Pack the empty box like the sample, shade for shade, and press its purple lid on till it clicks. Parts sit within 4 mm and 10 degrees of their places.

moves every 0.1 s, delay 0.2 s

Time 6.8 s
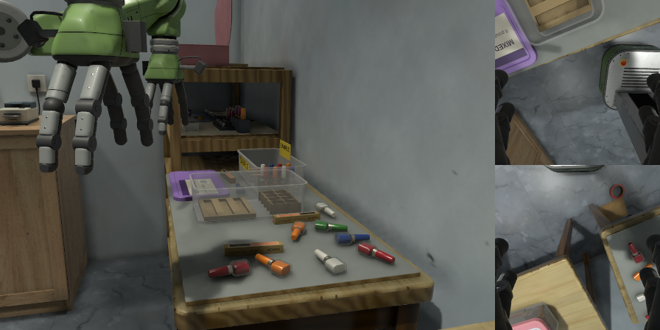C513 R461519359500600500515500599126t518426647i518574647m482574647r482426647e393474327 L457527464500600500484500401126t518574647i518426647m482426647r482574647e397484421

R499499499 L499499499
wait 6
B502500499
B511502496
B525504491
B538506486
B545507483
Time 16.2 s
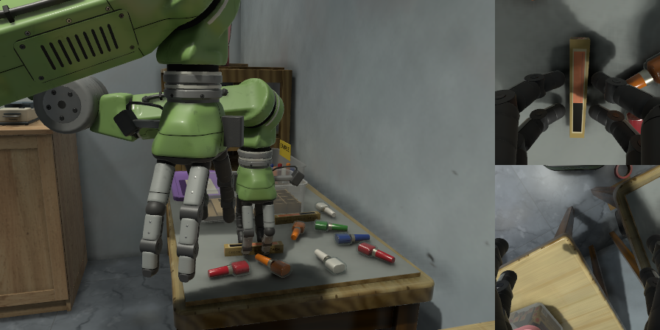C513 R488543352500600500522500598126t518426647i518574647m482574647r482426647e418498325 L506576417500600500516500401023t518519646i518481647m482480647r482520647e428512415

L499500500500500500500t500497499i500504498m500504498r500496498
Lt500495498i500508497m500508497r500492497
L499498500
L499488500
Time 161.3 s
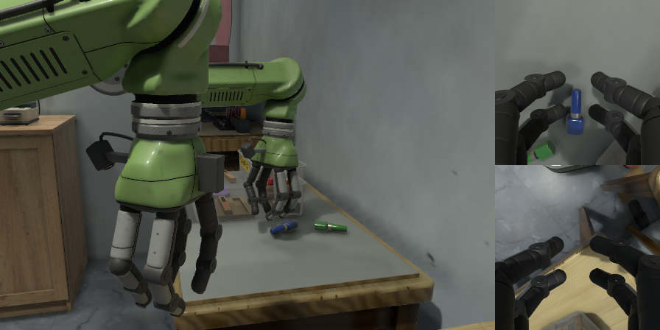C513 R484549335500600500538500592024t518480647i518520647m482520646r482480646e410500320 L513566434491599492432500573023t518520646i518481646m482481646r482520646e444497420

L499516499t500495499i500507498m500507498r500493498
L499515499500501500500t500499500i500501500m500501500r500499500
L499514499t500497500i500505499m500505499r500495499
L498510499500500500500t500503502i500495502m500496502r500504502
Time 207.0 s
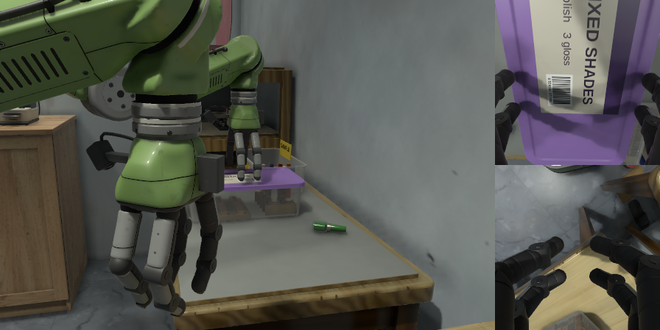C513 R484549335500600500538500592024t518480647i518520647m482520646r482480646e410500320 L500553473500600500478500597119t518569647i518433647m482433647r482569647e440508428

Lt500485502i500521501m500521501r500479501
L499500500t500508497i500481497m500481497r500519497
L499503500i500487497m500487497r500513497
L499506500501500499500t500510497
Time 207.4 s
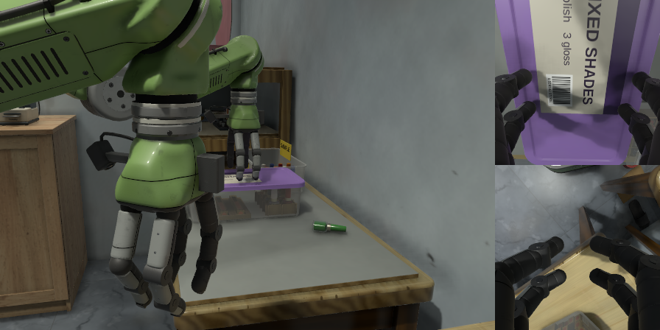C513 R484549335500600500538500592024t518480647i518520647m482520646r482480646e410500320 L500553473500600500478500597098t518561649i518446650m482446650r482554649e440508428

L499507499r500507498
L498505499
L499502499
hold
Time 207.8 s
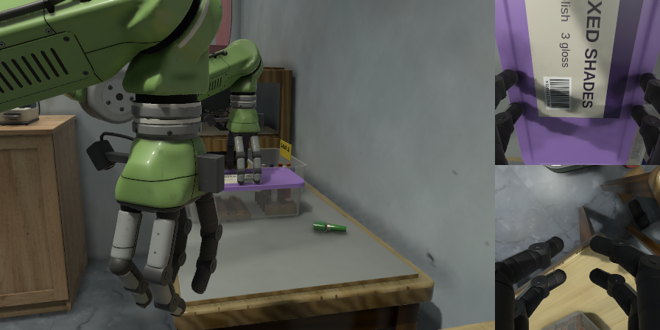C513 R484549335500600500538500592024t518480647i518520647m482520646r482480646e410500320 L500556473500600500478500597116t518567647i518434647m482434647r482566647e439510427

L499502499
hold
Li500499500
L499505499
L499507499
L498510499
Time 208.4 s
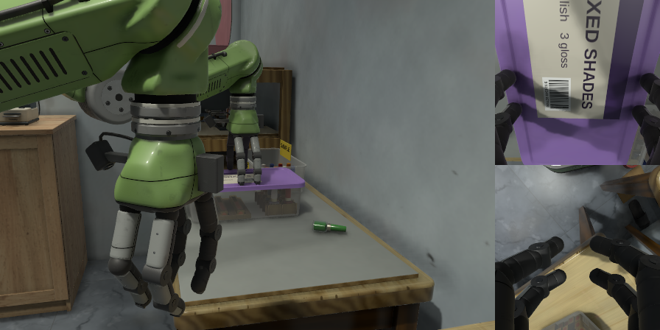C513 R484549335500600500538500592024t518480647i518520647m482520646r482480646e410500320 L500556473501600500478500597118t518567646i518433646m482433647r482567647e439510427

L498514499
L499516499
L499517499i500500501r500501500
hold
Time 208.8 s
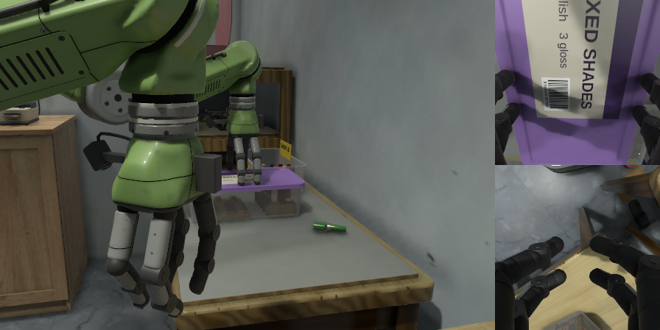C513 R483549335500600500538500592024t518480647i518520647m482520646r482480646e410500320 L500556473501600501478500597118t519567646i518432646m482433646r482566647e440510428

L499516498t500500501
L499512498i500501502
L499507498
L498504498i500501501r500501500
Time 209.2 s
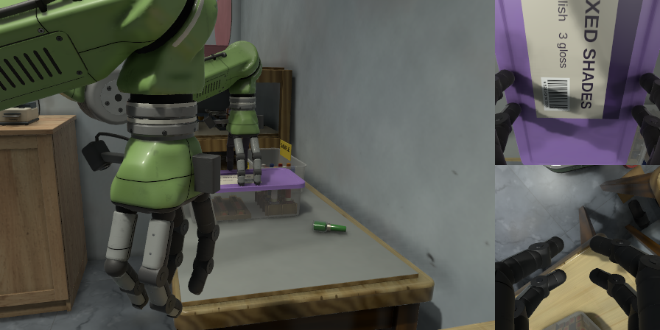C513 R483549335500600500538500592024t518480647i518520647m482520646r482480646e410500320 L500556473501600501478500597118t519567647i518432646m482433646r482567647e440510428

L498501498
hold
Lr500499500
hold
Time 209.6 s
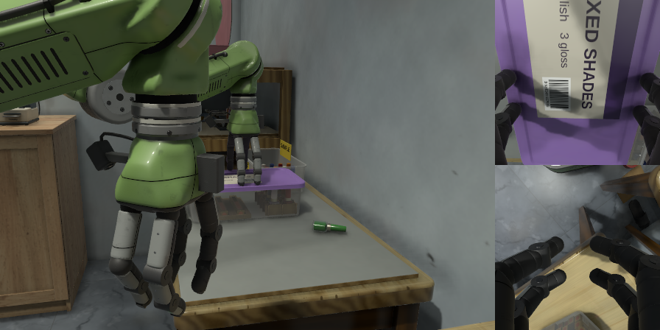C513 R484549335500600500538500592024t518480647i518520647m482520646r482480646e410500320 L500556473500600500478500597118t519567647i518433647m482433646r482568647e440510428

hold
L499494499t500500499
Re500499500 L499486499i500500499e502497501
L499475499e503492502
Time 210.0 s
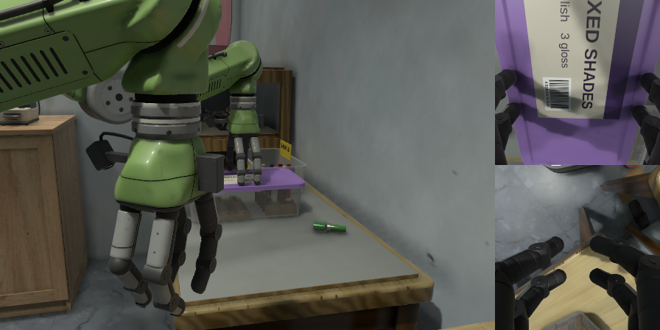C513 R484549335500600500538500592024t518480647i518520647m482520646r482480646e410500320 L500556473500600500478500597117t519567647i518433647m482433646r482567647e439509427

L498468500
L498466500i500499500
L499467499
L499471499
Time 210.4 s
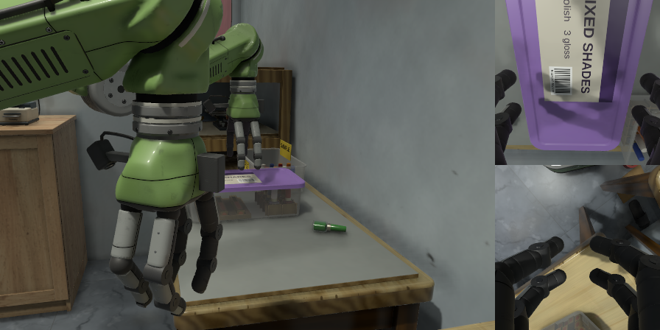C513 R484549335500600500538500592024t518480647i518520647m482520646r482480646e410500320 L499544473501600501478500597118t519567646i518434646m482433646r482567647e440504428

L499478499
Re500501500 L499487499e500484500
hold
hold
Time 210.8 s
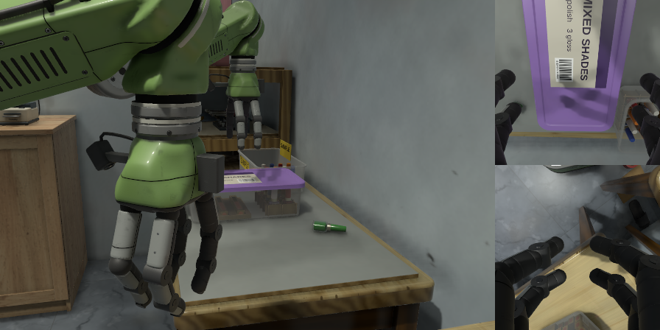C513 R484549335500600500538500592024t518480647i518520647m482520646r482480646e410500320 L500535473501600501478500597118t519567646i518433647m482433646r482567647e441499429

hold
hold
hold
hold
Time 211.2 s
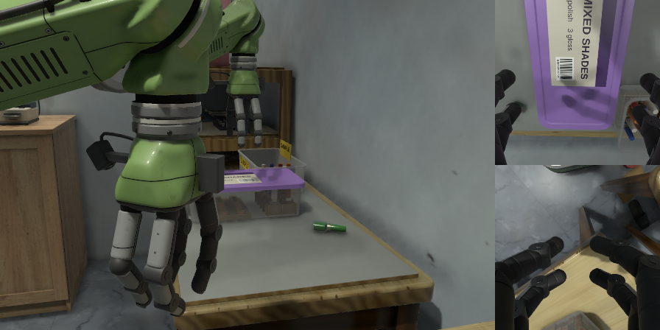C513 R484549335500600500538500592024t518480647i518520647m482520646r482480646e410500320 L500535473500600500478500597118t519567646i518433647m482433646r482567647e441496428

hold
hold
hold
hold
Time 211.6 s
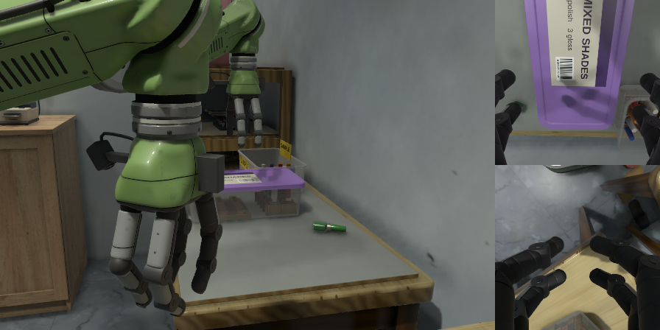C513 R484549335500600500538500592024t518480647i518520647m482520646r482480646e410500320 L500535473500600500478500597118t519567646i518433647m482433646r482567647e441496428

hold
hold
hold
hold
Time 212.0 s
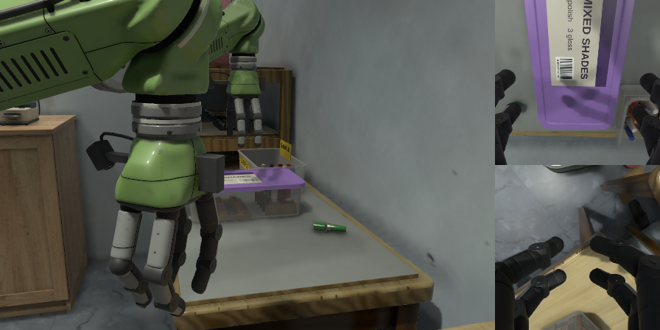C513 R484549335500600500538500592024t518480647i518520647m482520646r482480646e410500320 L500535473500600500478500597118t519567646i518433647m482433646r482567647e441496428

done
